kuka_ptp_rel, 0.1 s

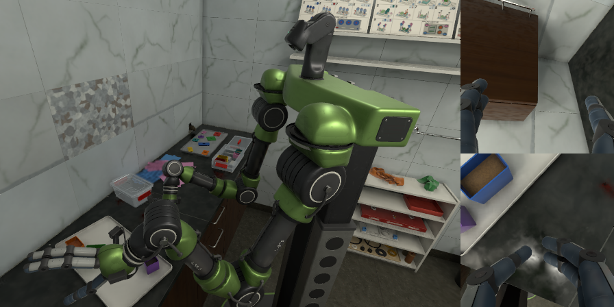R joints -6 4 115 38 -107 97, 498 -124 106, 20 -5 -98, 16 -98 9, 14, tips 0 -16 145, 12 15 146, -12 15 147. L joints 15 16 135 4 -109 6, 615 360 400, 95 26 -14, -11 -13 -98, 126, tips 0 75 145, 12 -74 147, -12 -74 147. Torso joints 688. Base. Camera 321 691 866, -9 -88 -46, -100 7 6

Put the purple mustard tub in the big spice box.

R: PTP_REL {A1 -2.88, A2 2.59, A3 -3.91, A4 0.17, A5 -0.17, A6 -1.86}
R: GRIP(14.0)
